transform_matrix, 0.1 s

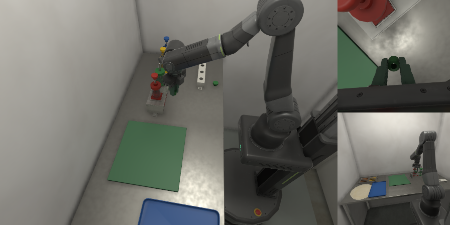R 528 -97 156, 0 0 -100, -53 -84 0, 20. Base. Camera 433 556 824, 12 -61 -78, -99 -17 -2
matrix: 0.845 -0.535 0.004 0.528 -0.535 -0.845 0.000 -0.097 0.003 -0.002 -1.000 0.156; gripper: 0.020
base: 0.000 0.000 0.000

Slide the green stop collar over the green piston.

matrix: 0.900 -0.435 0.002 0.546 -0.435 -0.900 0.000 -0.122 0.001 -0.001 -1.000 0.198; gripper: 0.000
